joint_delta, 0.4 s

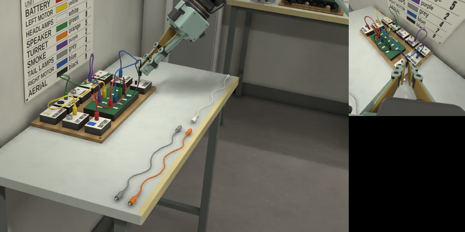R joints 40 57 69 50 58 -109, 946 -491 868, 50 42 -76, 64 -77 0, 11. Torso joints 25. Camera 310 1178 1577, 27 -86 -44, -94 -34 8

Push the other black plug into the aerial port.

R501509502509496488489
